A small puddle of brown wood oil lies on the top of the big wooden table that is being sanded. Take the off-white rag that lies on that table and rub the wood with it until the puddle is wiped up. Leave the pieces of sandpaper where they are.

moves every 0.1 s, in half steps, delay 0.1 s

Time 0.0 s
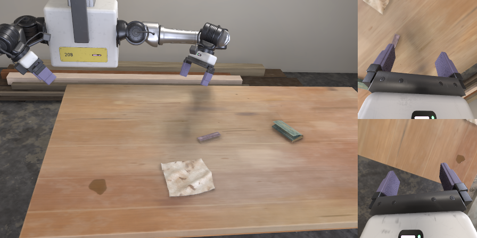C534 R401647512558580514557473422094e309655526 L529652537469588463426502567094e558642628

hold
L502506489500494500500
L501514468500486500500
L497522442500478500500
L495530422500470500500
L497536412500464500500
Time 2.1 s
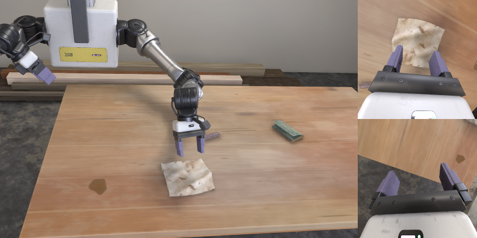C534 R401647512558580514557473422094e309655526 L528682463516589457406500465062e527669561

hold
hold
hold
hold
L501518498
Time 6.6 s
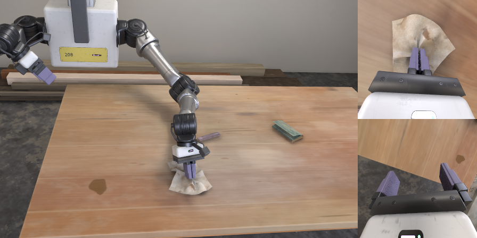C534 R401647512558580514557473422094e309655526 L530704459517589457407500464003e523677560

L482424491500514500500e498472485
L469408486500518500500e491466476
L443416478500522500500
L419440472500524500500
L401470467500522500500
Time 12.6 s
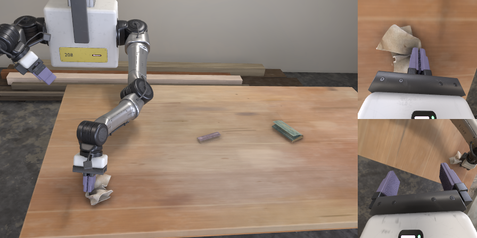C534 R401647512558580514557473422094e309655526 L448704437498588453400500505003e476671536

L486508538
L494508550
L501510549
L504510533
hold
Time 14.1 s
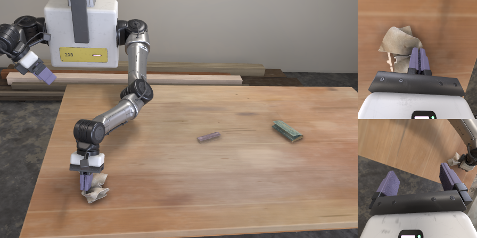C534 R401647512558580514557473422094e309655526 L445704438497588454400500506003e475672537

L482508519
L484508539
L494508550
L502508548
L507510532e521526515
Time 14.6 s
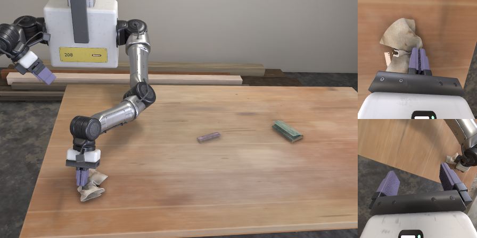C534 R401647512558580514557473422094e309655526 L442703444497588452400500506003e478675538

L510510511
L505508487
L505508468
L497508454
L490508454
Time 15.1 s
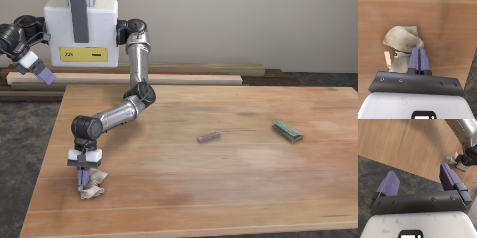C534 R401647512558580514557473422094e309655526 L443704443497589454400500506003e478675538

L482508471
L480508495
L483508520
L486508538
L495508548
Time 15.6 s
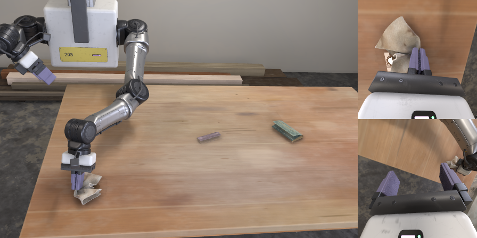C534 R401647512558580514557473422094e309655526 L439703440498588452400500506003e471671536

L502510548
L507510532
L509508512
L507508488
L505506473
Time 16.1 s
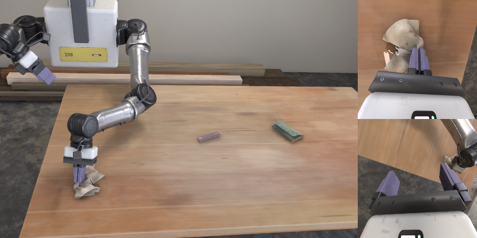C534 R401647512558580514557473422094e309655526 L439704446497588453400499506003e479678539

L504486474501498498500
L504458486498496499500
L509424496500492500500
L525406501500490500500e512464491
L555416505500490500500
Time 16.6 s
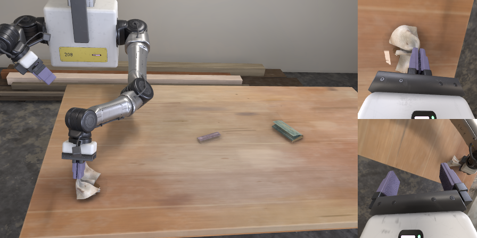C534 R401647512558580514557473422094e309655526 L440693443499588453400500501003e476670536

L582440507500490500500
L604466509500490500500
L613484509500490500500
L615494510502490501500
L613496509503490499500
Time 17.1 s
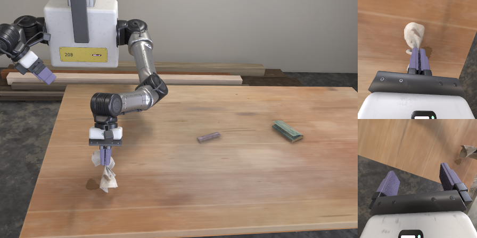C534 R401647512558580514557473422094e309655526 L464681445503588453400500492003e490667538

L609496509501492498500
L603496508500492500500
L582498507500494500500e536502517
L555498505500496500500
L527500502
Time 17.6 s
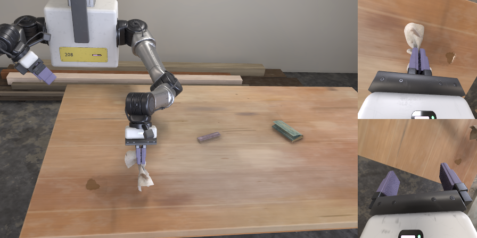C534 R401647512558580514557473422094e309655526 L490680447507589454401500486003e504666543

hold
hold
hold
hold
hold
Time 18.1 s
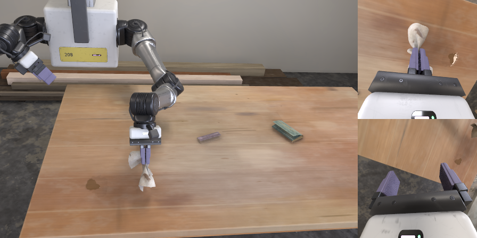C534 R401647512558580514557473422094e309655526 L492680447507589454401500485003e505666544

hold
hold
hold
hold
hold
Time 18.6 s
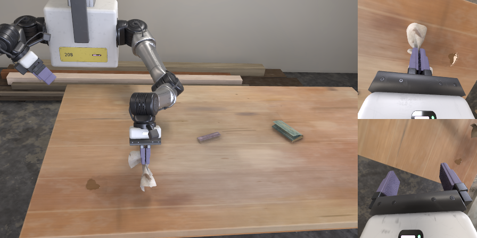C534 R401647512558580514557473422094e309655526 L492680447507589454401500485003e505666544

hold
hold
hold
hold
hold
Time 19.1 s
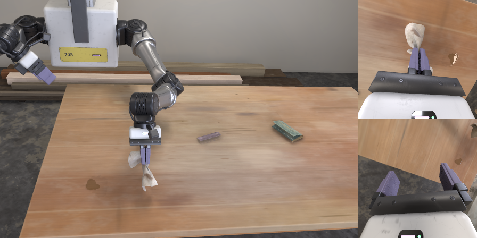C534 R401647512558580514557473422094e309655526 L492680447507589454401500485003e505666544

hold
hold
hold
L497500501
L480504498500502500500
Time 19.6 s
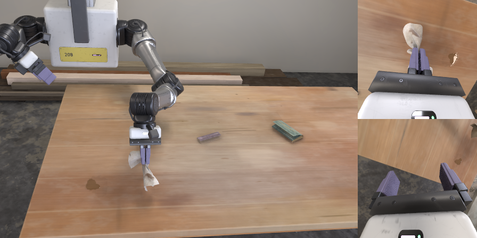C534 R401647512558580514557473422094e309655526 L492680447507589454401500485003e505666544

L457510493500506500500
L431516487500510500500
L412520483500512500500
L401526483500514500500
L402534486498516499500
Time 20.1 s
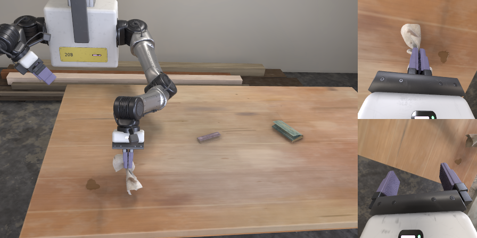C534 R401647512558580514557473422094e309655526 L476684444503589454400500493003e499667541

L412546492498516499500
L424556499500516500500
L437558504499514502500
L446554505499512502500e470534503
L459544503
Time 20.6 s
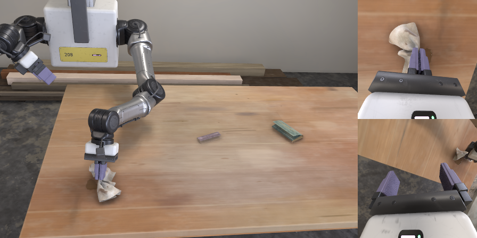C534 R401647512558580514557473422094e309655526 L455697443497588453400500506003e487672539

L466532503
L473524502
L475520499
L479512481
L478508466
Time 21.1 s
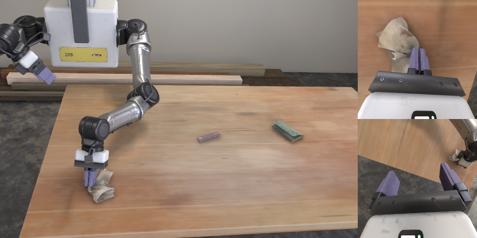C534 R401647512558580514557473422094e309655526 L448704443496588453400500508003e482676539

L479508473
L478508494
L482508522500502500500
L488508544
L496508554
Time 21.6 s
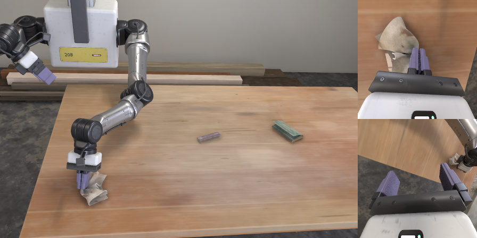C534 R401647512558580514557473422094e309655526 L443704441496588453400500509003e476673537

L504508551
L508508533
L509508512
L506508485
L503508464
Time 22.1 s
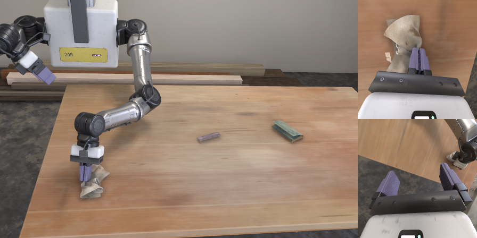C534 R401647512558580514557473422094e309655526 L443704448496588453400500509003e483680541

L496508451
L487508451
L481508470
L480508495
L484508523
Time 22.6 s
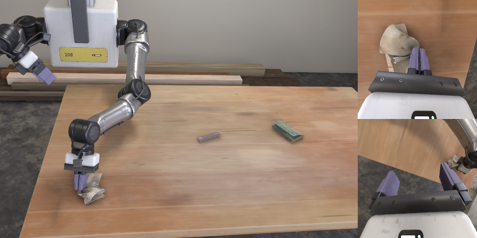C534 R401647512558580514557473422094e309655526 L441704439496588453400500509003e473671536

L489508542
L497508552
L504508551e536540521
L507508535
L509508512
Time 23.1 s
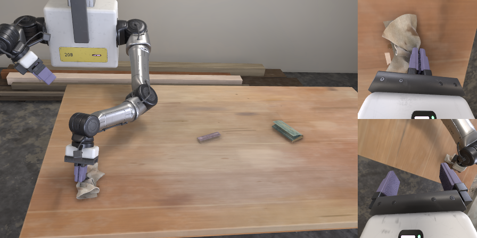C534 R401647512558580514557473422094e309655526 L439704449496588452400500509003e480679540

L505508484
L503508464
L494508452
L486508452
L482508471
